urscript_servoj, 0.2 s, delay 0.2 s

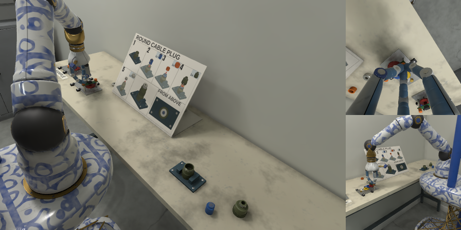R joints -63 43 -10 81 8 56 -59, 363 452 64, 1 1 -100, -33 94 0, 0, tips 0 -6 147, 7 4 147, -7 4 147. Torso joints 482. Base. Camera -25 -487 612, 59 54 -60, 72 -69 9
servoj([-1.0966, 0.7500, -0.1789, 1.4217, 0.1436, 0.9742, -1.0248])
rq_move(255)
set_thumb([0.000, -0.006, 0.147])
set_index([0.007, 0.004, 0.147])
set_middle([-0.007, 0.004, 0.147])
set_torso([0.482])
set_base([0.000, 0.000, 0.0000])

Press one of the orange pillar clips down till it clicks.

servoj([-1.0934, 0.7419, -0.1805, 1.3983, 0.1311, 1.0164, -1.0199])
set_thumb([0.000, 0.003, 0.142])
set_index([-0.006, -0.004, 0.139])
set_middle([0.006, -0.004, 0.139])
set_base([0.000, 0.000, 0.0002])
